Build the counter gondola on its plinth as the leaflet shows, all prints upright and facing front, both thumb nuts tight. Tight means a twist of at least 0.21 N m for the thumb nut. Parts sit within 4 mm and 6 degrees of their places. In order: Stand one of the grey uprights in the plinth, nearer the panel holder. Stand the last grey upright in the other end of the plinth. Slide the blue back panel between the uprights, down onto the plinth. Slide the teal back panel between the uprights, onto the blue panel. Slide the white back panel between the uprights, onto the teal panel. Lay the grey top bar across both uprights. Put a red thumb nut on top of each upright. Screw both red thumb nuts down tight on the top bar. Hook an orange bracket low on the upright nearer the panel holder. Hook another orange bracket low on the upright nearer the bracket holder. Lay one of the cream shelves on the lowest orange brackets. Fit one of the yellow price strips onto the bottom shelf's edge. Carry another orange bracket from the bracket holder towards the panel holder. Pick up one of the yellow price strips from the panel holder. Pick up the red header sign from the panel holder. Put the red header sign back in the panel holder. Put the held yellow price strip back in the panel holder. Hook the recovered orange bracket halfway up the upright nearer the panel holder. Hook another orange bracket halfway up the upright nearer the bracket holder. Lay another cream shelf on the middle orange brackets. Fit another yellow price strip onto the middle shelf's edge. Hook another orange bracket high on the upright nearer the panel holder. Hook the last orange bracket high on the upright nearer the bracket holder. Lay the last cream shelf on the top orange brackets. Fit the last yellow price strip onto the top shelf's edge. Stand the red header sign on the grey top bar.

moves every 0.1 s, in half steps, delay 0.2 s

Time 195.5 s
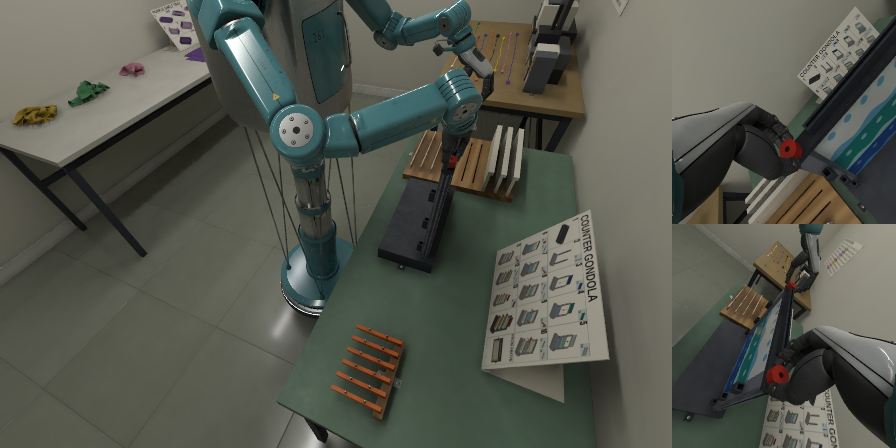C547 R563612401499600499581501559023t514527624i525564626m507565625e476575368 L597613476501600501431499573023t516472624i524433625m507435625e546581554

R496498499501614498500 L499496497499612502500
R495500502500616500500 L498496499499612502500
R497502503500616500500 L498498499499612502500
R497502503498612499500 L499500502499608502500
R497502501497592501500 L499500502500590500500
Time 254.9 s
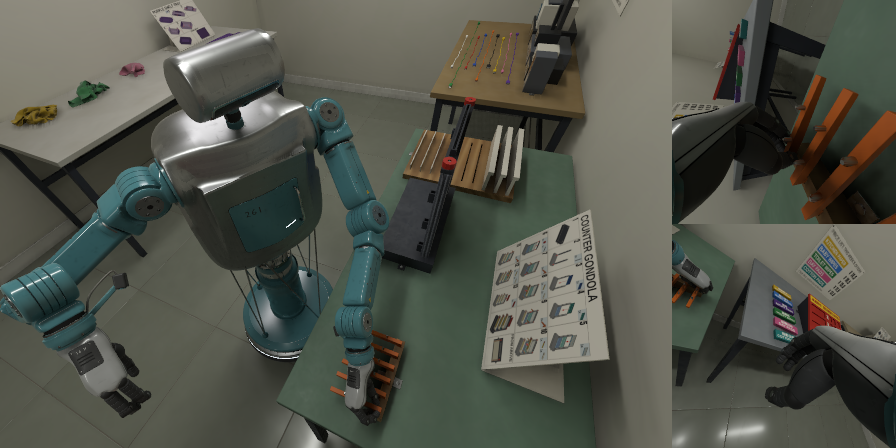C547 R402644290500600499557500418038t515520624i524574625m506573625e334638333 L510707291548584477543500590005t515463624i524443625m506443625e514654393

L497450501
L499442504
L499446508496498500500
L500454523488496504500
L499460542478492507500
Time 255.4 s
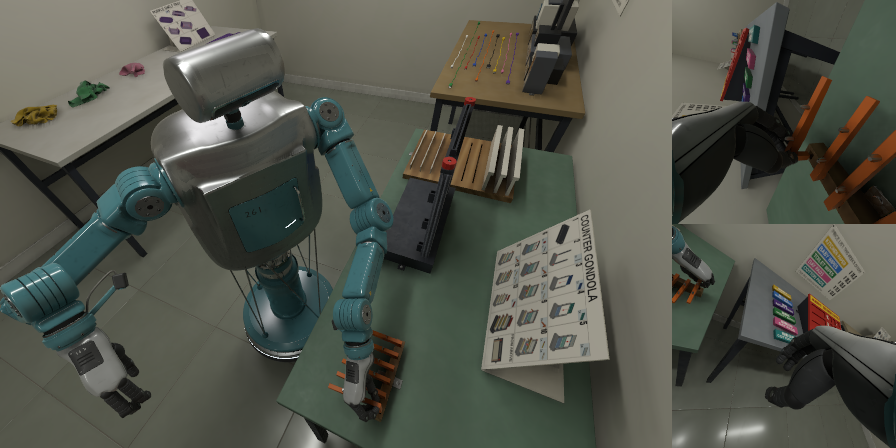C547 R402644290500600499557500418038t515520624i524574625m506573625e334638333 L509695292548584476543501590005t516463624i524443625m506443625e518653394

R500500500 L502464563471490508500
L507466584467488509500
L513472599469486509500
L521480608470486510500
L526488611474488507500
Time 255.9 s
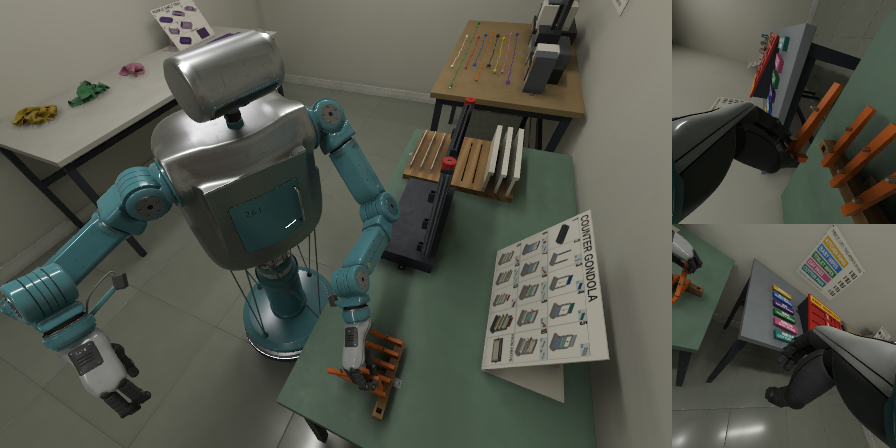C547 R402644289500600499557499418038t515520624i524574625m506573625e334638333 L510684310545579459533528590005t516463624i524443625m506443625e526665416

L528494611478488507500e520522627
L531498610483490506500e515508628
L533502609485490507500e510496632
L538506609485490505500e505484633
L538508609488492504500
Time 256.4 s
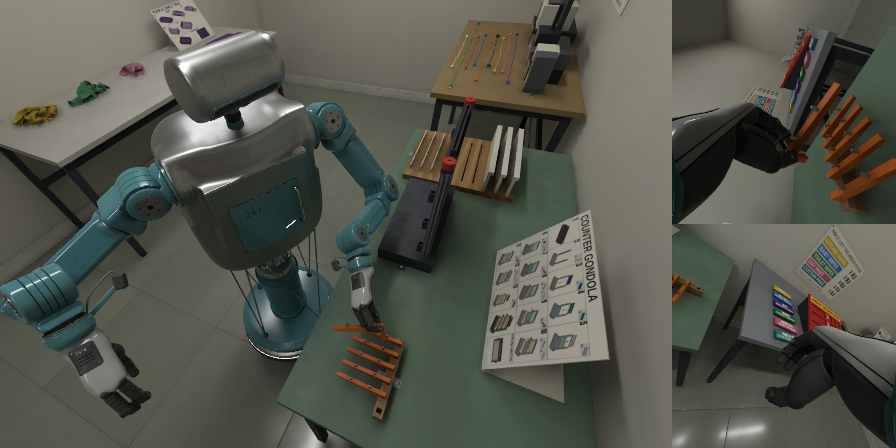C547 R402644289500600499557499418038t515520624i524574625m506573625e334638333 L517682339545573448521547585005t516463624i524443625m506443625e529670451

L539508607490492505500
L540510607492492503500
L541510606492494503500
L541510606493496502500
L542512604495496502500
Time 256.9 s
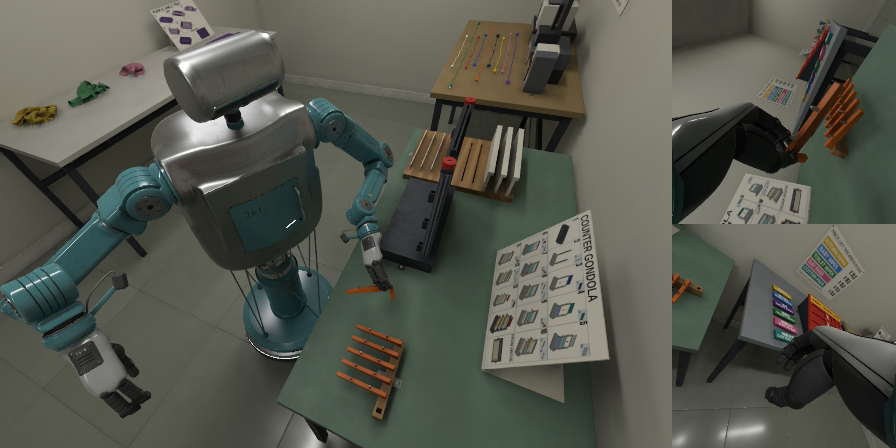C547 R402644289500600499557499418038t515520624i524574625m506573625e334638333 L526683365545570445514555582005t516463624i524443625m506443625e528658485

L542512604497494503500
L544512603497496501500
L547514606500496500500
L550516609
L550514609502496501500
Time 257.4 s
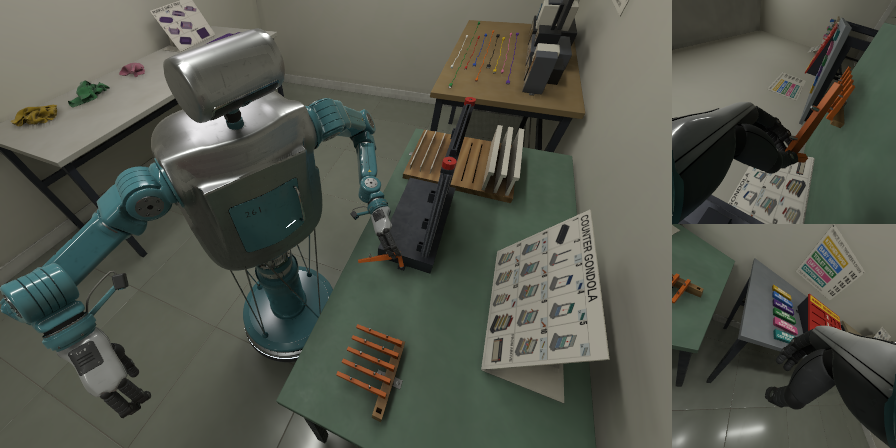C547 R402644289500600499557499418038t515520624i524574625m506573625e334638333 L538685395545568443511560580005t516463624i524443625m506443625e502647509

L549512607502498501500
L548510604502500501500e439500498
L551508603504500500500e468496501
L551506603505502498500
L553504602505504498500
